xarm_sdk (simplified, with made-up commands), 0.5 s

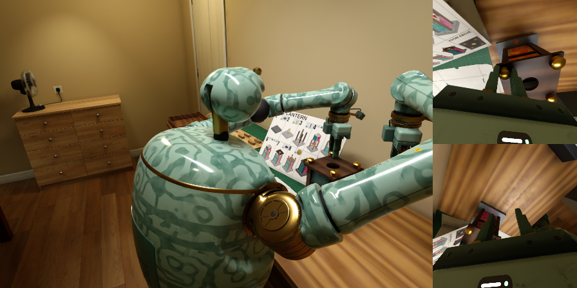R 512 -215 293, 0 0 -100, -77 -63 0, 44. L 592 33 225, -2 2 -100, -51 -86 -1, 24. Base. Camera -216 -538 660, 45 81 -39, 86 -51 -6
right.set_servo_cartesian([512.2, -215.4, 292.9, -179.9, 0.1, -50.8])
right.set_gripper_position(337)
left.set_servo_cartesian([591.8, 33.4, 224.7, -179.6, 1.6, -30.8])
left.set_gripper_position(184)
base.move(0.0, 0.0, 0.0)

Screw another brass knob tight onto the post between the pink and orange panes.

right.set_servo_cartesian([512.8, -215.4, 292.4, -179.9, 0.1, -50.8])
left.set_servo_cartesian([589.1, 31.9, 221.9, -180.8, 1.3, -100.1])
left.set_gripper_position(0)
base.move(0.1, -0.2, 0.0)
